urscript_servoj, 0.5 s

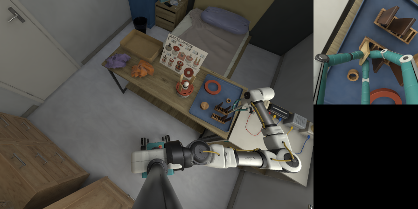R joints 86 105 -89 105 90 -84 -55, 321 -688 907, 1 0 -100, 57 82 1, 10, tips 0 -12 200, 10 6 200, -10 5 200. Torso joints 337. Base. Camera 69 -18 1837, 36 -3 -93, -10 -100 -1
servoj([1.5051, 1.8364, -1.5473, 1.8332, 1.5733, -1.4740, -0.9652])
rq_move(240)
set_thumb([0.000, -0.012, 0.200])
set_index([0.010, 0.006, 0.200])
set_middle([-0.010, 0.005, 0.200])
set_torso([0.337])
set_base([0.000, 0.000, 0.0000])

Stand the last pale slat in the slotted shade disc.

servoj([1.5074, 1.8369, -1.5418, 1.8332, 1.5750, -1.4814, -0.9658])
rq_move(209)
set_thumb([0.000, 0.015, 0.187])
set_index([-0.020, -0.013, 0.183])
set_middle([0.021, -0.016, 0.182])
set_base([0.000, 0.000, 0.0001])
